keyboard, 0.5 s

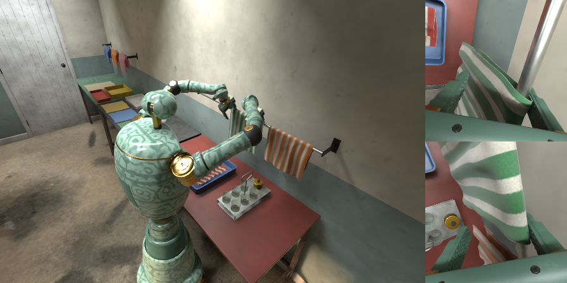R 291 636 1142, 39 86 31, 67 -50 54, 75. L 139 639 1332, 38 87 32, 68 -50 54, 77. Base. Camera 1084, 1 55 84, 100 -2 0

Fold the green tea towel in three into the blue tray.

R> x1 L> x1
